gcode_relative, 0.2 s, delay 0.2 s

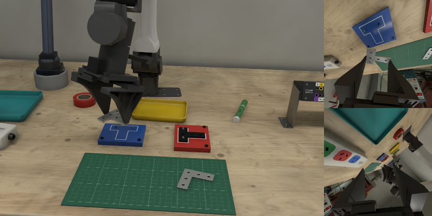R 275 -88 929, -3 83 -56, -81 30 50, 75. L 358 229 901, 23 -22 -95, 67 74 -1, 59. Camera 998 285 1231, -89 6 -44, 5 100 2

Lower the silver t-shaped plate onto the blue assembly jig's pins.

T2 G91 G1 X-9.4 Y2.3 Z-4.3 A-0.6 B-0.3 C-12.9 S54.1
